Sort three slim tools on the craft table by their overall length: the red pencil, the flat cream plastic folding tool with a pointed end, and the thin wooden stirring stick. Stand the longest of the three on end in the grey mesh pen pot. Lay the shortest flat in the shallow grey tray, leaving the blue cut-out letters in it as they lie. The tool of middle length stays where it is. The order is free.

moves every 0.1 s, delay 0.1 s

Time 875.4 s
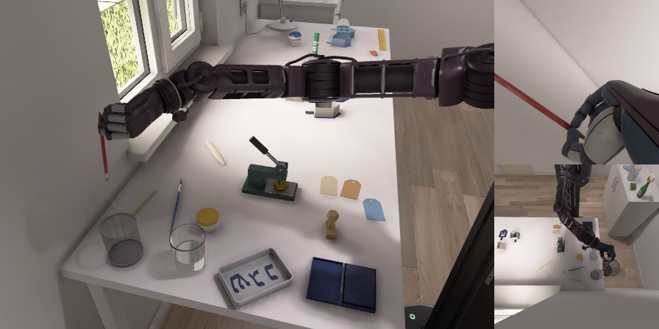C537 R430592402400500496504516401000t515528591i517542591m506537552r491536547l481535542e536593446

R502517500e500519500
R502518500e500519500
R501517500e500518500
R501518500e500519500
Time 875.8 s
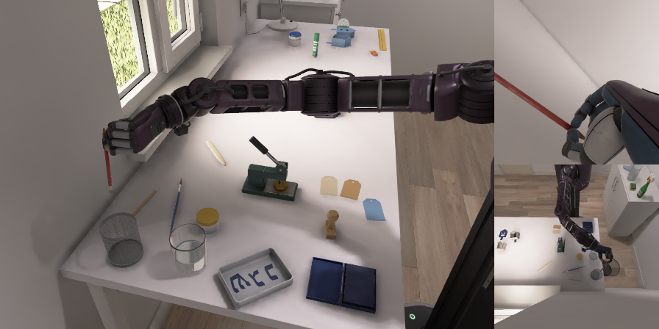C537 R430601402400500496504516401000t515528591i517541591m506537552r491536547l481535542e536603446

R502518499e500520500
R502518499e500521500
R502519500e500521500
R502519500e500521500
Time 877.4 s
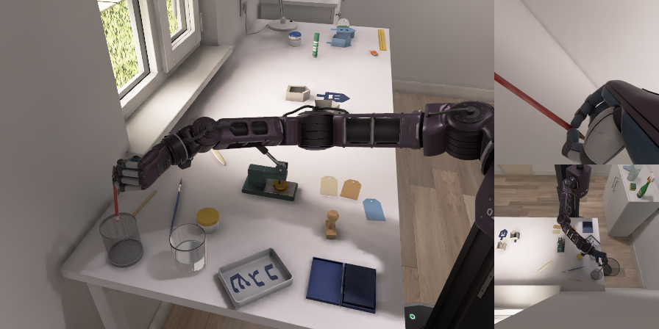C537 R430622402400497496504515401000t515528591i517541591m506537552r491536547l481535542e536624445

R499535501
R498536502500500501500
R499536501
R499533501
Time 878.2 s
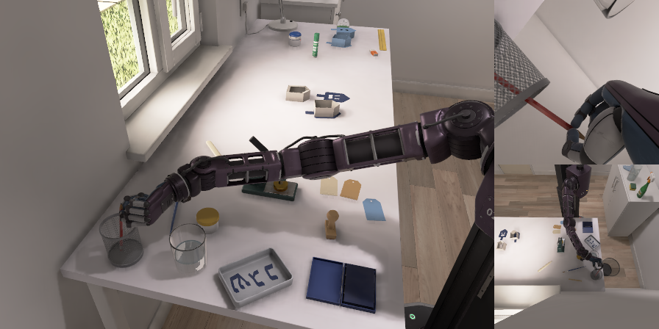C537 R428646403400495495504515401000t515528591i517542591m506537552r491536547l481535542e537636434

hold
hold
Rt501506498i501493494
Rt500502499i500497498
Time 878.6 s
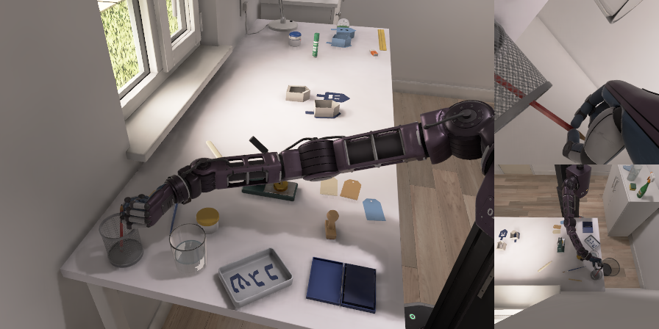C537 R428646403400495495504515401000t514528591i517542591m506537552r491536547l481535542e537636434

Rt500499500i500501500
Rt500497500i499503501
Rt501495500i500505500
Rt500485500i498521499m500499504r500500501l500499503
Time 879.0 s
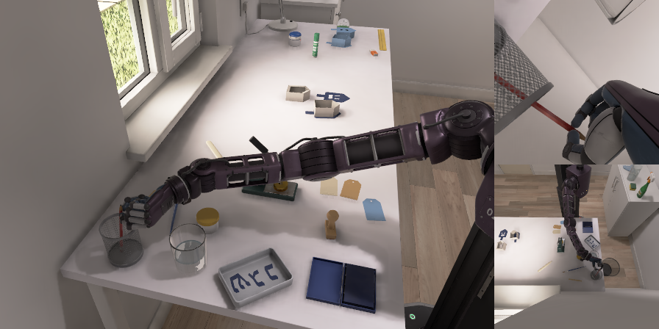C537 R428646403400496495504515401003t514525591i516544592m506537552r491536547l481535542e537636434

Rt499481506i497529504m500498506r500498505l500499502
Rt499479511i497532512m500498506r500499504l501498505
Rt499477511i498529511m500500505l501499502
Rt501482507i500518506m500501504r501499503l501498503
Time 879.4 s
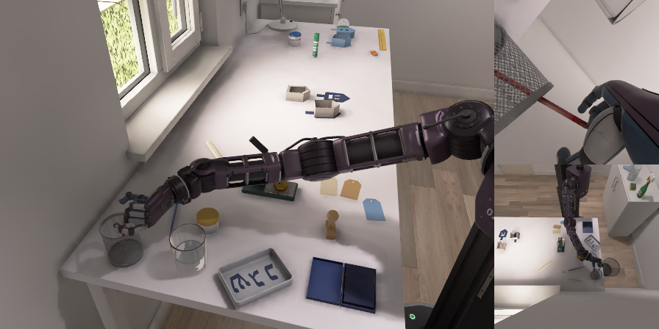C537 R428646403400495495504515401044t513501602i512581603m506535559r491535551l482533547e537636434

Rt500489502l501499502
Rt500495500m500501502r500499503
Rl500500501
Rl500500501
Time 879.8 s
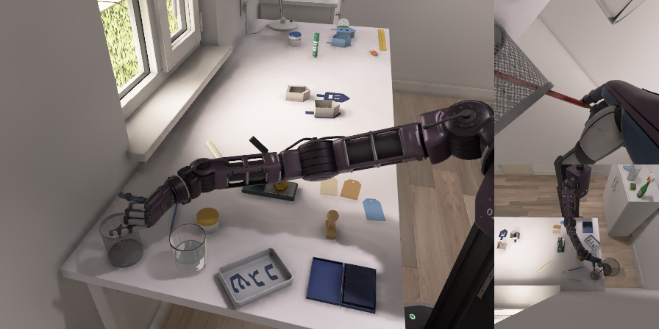C537 R428646403400495495504515401061t513489603i513589604m506537562r492533554l482532549e537636434

Rr500500501l500500501
hold
hold
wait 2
R502496500
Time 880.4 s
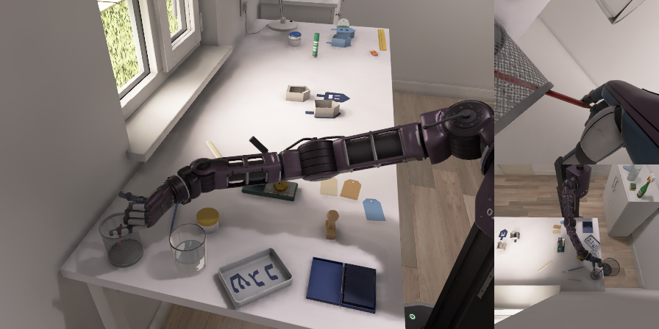C537 R428646403400495495504515401061t513489603i513589604m506537562r492533555l482532549e537636434

R503493500
R503487500
R504482501
R505478505
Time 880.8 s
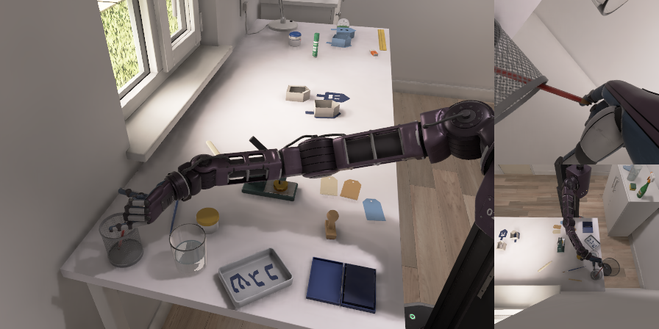C537 R429643403400496495504515401061t513489603i513589604m506537562r492533555l482532549e537636436

R505477511
R505477520
R505480527
R504483529
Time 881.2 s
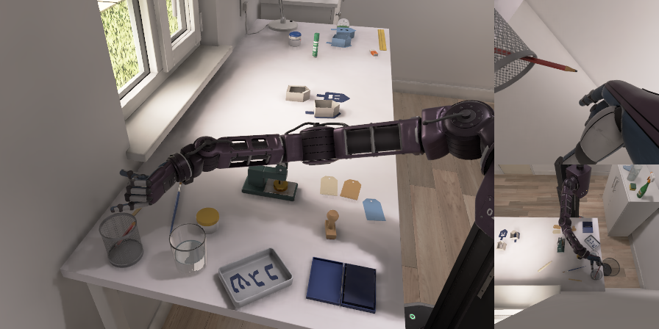C537 R430634409400496496504515401061t513489603i513589604m506537562r492533555l482532549e538632444

R503486527
R503490519
R503493512
R502497505
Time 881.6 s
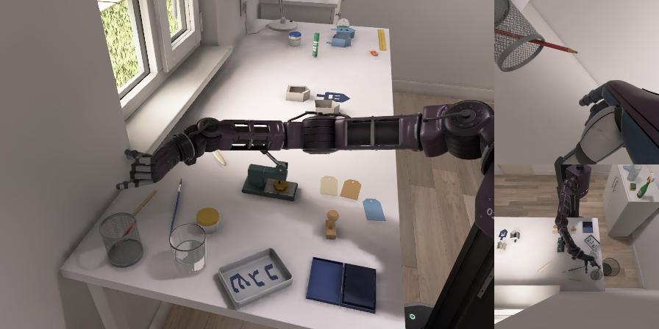C537 R431629420400496495504515401061t513489603i513589604m506537562r492533555l482532549e540629450

hold
hold
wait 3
R501498499
R501497496499500500500
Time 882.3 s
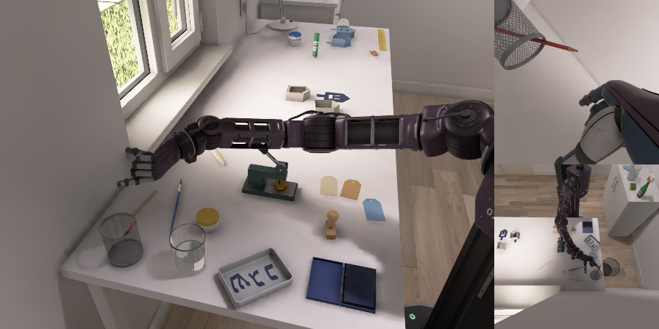C537 R431629420400496495504515401061t513489603i513589604m506537562r492533555l482532549e540629450

R500496493497500500500
R499495490495500501500e497496498
R498495489494501500500e497494498
R497494490494503499500e496493497
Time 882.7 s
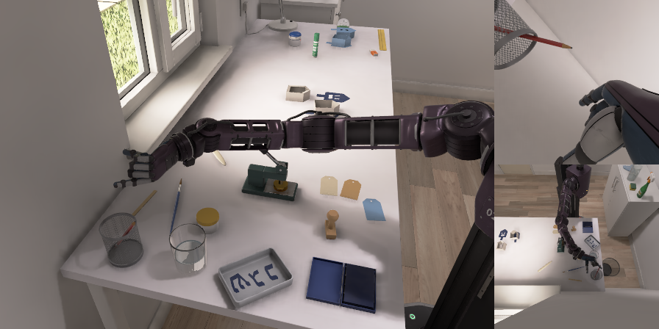C537 R430627417400495496503509400061t513489603i513589604m506537562r492533555l482532549e539628449

R496495489493503499500e496491496
R495498491493505498500e495490496
R493501496493507496500e496490495
R493504499493508494500e496489495
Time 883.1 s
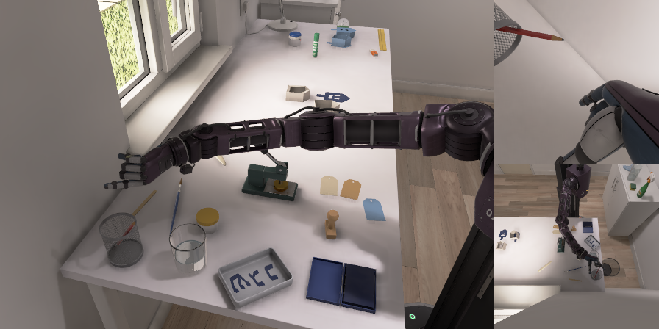C537 R428627414400498503497500400061t513489603i513589604m506537562r492533555l482532549e538625448

R493508505494510492500e495488496
R493512511495513490500e498486498
R494515517496515488500e497487498
R496518523497516487500e499487500
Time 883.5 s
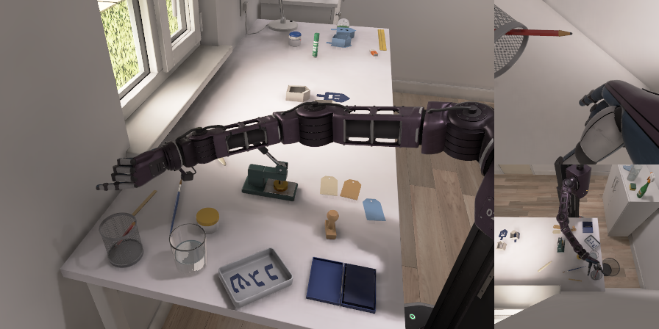C537 R424633419403514521477493403061t513489603i513589604m506537562r492533555l482532549e536618446

R499520527499516486500
R502521531500516485500
R505521534500517485500e500488501
R508520535500516486500
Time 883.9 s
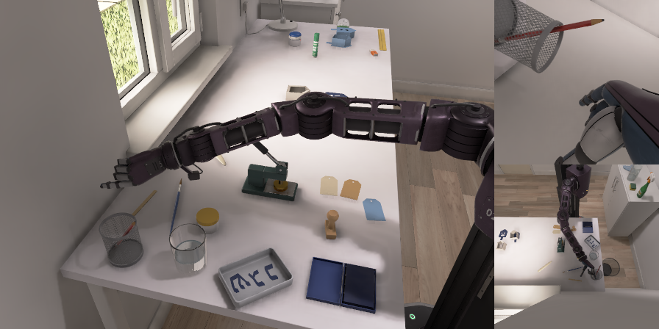C537 R424642433416533543454499411061t513489603i513589604m506537562r492533555l482532549e535613446

R511519534500514486500
R512515532500514487500
R513512528500512488500e500490502
R513509523500510490500
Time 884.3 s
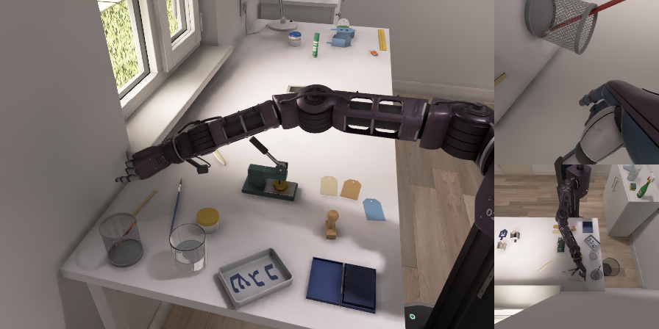C537 R428649446432545557439508421061t513489603i513589604m506537562r492533555l482532549e535610447

R511506518500508492500
R509505514500506494500
R506502508500504496500
R504500503
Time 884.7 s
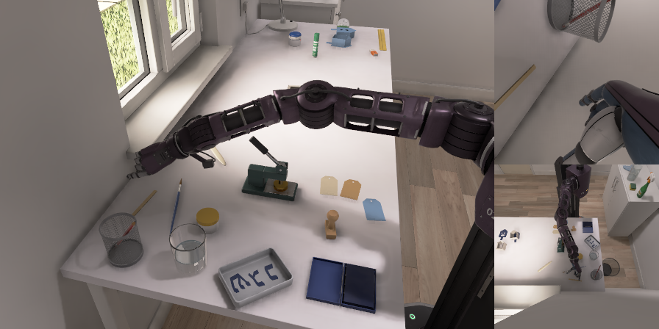C537 R432653454444553564432515428061t513489603i513589604m506537562r492533555l482532549e536608448

hold
hold
hold
R502502499e500504500
R502510499e500511500
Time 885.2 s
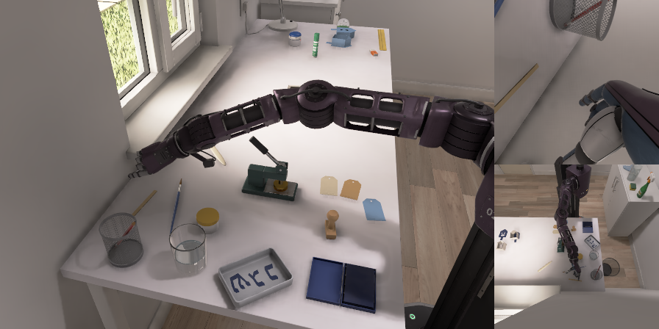C537 R432653454444553564432515428061t513489603i513589604m506537562r492533555l482532549e536608449

R501518500e500518499
R501524500e499524498
R501521499e500522500
R502521499e500522500
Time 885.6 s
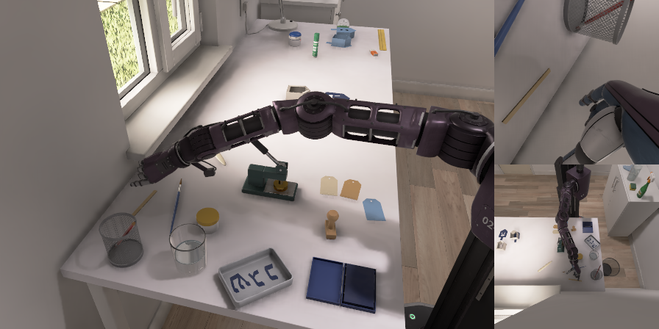C537 R432661454444553564432515428061t513489603i513589604m506537562r492533555l482532549e535615448

R502520499e500522501
R502521499e500523501
R502519499e500522502
R502513499e501518502
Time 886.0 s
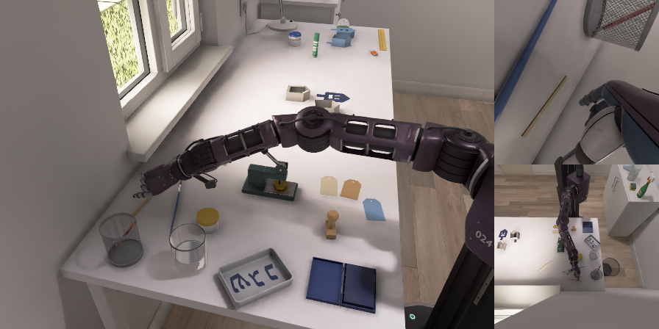C537 R432671454444553564432515428061t513489603i513589604m506537562r492533555l482532549e535624448

hold
hold
hold
hold
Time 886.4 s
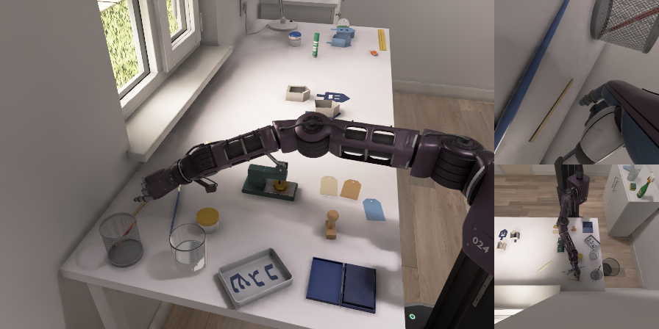C537 R432673454444553564432515428061t513489603i513589604m506537562r492533555l482532549e536628449

R501501500
R500505500499498499500
R500510501498497499500
R500514501
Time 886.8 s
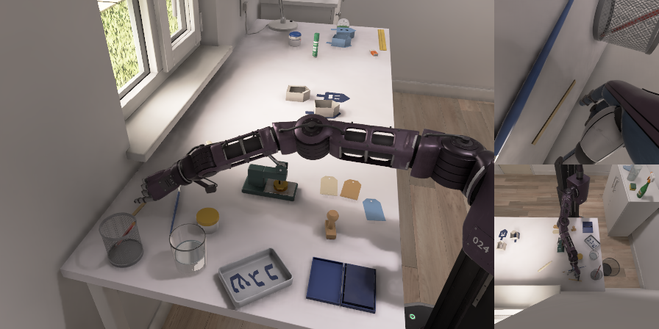C537 R432675454444554562434515427061t513489603i513589604m506537562r492533555l482532549e535629448

R501515500499499500500
R501512499
R502507500
hold
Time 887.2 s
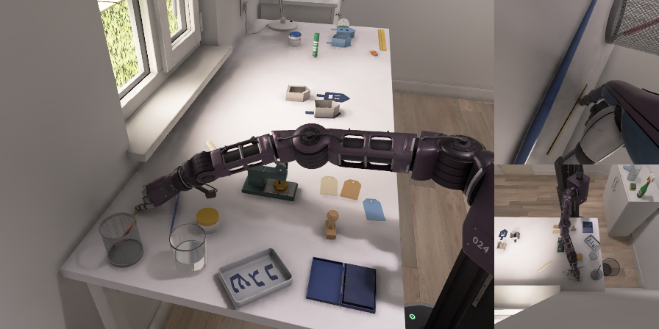C537 R431681454443555561435514426061t513489603i512589604m506537562r492533555l482532549e535634445

R502501500
hold
hold
R503500502500502498500i503499501
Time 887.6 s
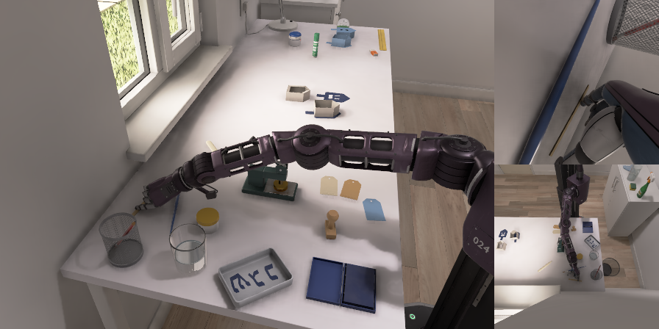C537 R431681454442555561435514426061t513489603i511590603m506537562r492533555l482532549e535635445

R506499505500505497500
R511498510500510495500
R514498516500515494500
R516498519498518494500i504497502
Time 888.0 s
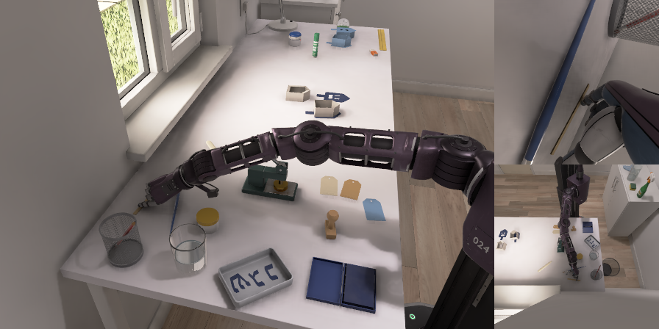C537 R434680458451558565428516432062t513489603i512591603m506537562r492533555l482532549e535632446

R516499519497518494500
R516500519495519495500i504496502
R516501518495519497500
R516501517495519499500
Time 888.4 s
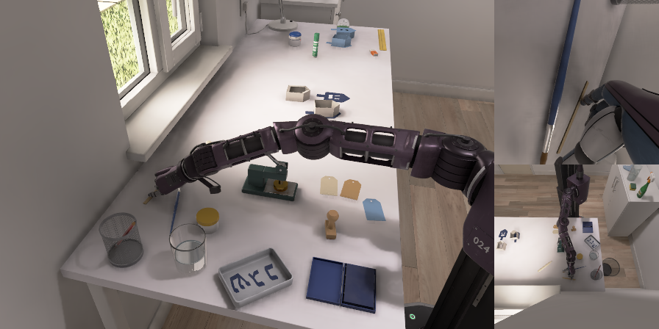C537 R441680465473565571414518452062t513489603i512591603m506537562r492533555l482532549e536630449

R515501517495520500500i504495502
R514502517496520500500
R514502516496520501500
R515502516498520502500
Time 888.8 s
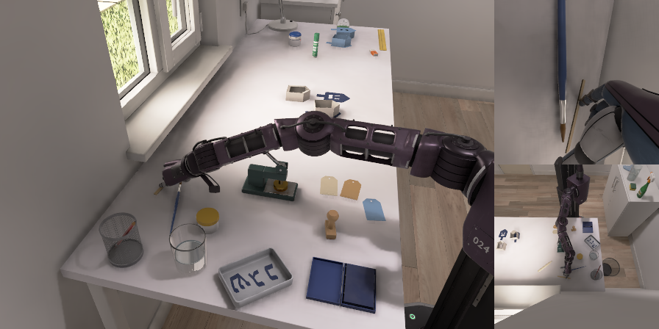C537 R447681473494571570403513479060t513489603i514588604m506537562r492533555l482532549e537628451

R516502518499520502500
R516502519501520502500
R516503520502519502500i502498501
R517503520503518502500
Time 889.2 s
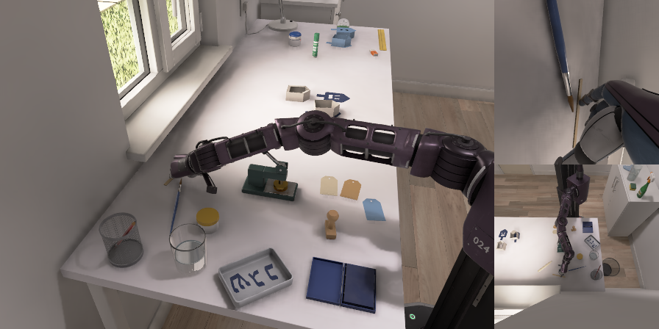C537 R454681480511571570401508507061t513489603i514589604m506537562r492533555l482532549e537629451

R517502519503517501500i501497501
R514501514502513499500
R511501509501509499500
hold
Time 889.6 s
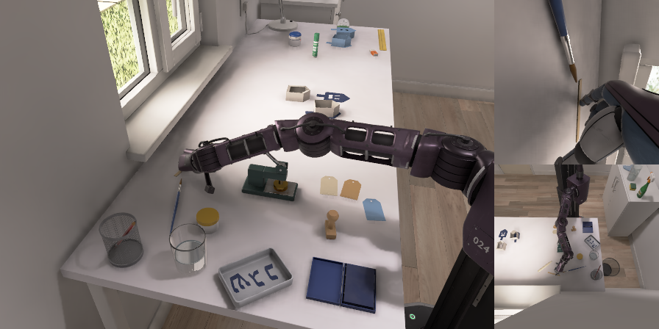C537 R459681486522569568403506525061t513489603i513589604m506537562r492533555l482532549e537630451

R504500502500502499500
hold
hold
Ri502497501
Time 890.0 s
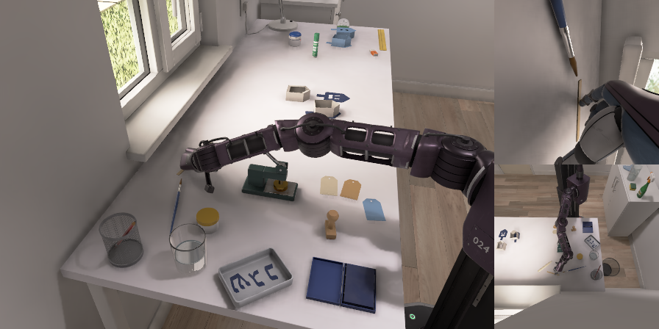C537 R460681487524569568404507527060t513489603i513588604m506537562r492533555l482532549e537630451

Ri502496501
R504501500500501499500
R507500499499503499500i502495501
R510500498498507499500i502494502
R513499496497510499500i502494502
R514499493496511498500i502493502
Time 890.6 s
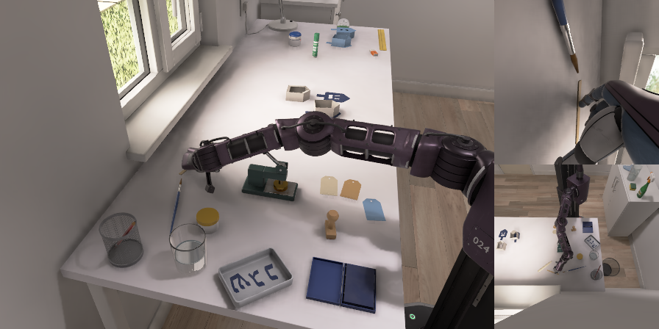C537 R462681486528570565406508533059t513489603i513586604m506537562r492533555l482532549e537629452

R514499490495510498500i502493502
R511499486494508498500i502494502
R508499484494506498500i503494502
R506498482493505498500
